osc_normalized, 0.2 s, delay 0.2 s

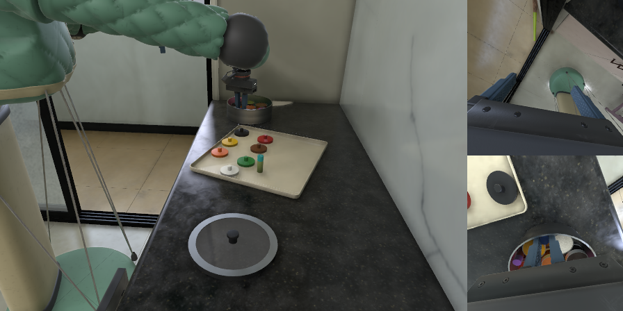R 724 126 57, 0 0 -100, -73 68 0, 16. L 456 452 242, 0 0 -100, 0 -100 0, 110. Base. Camera 393 -1066 515, 22 85 -47, 97 -24 0

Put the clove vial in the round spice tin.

[0.006, 0.001, 0.002, 0.000, 0.000, 0.000, 0.52, 0.000, 0.000, 0.000, 0.000, 0.000, 0.000, -1.00, 0.000, 0.000, 0.000]
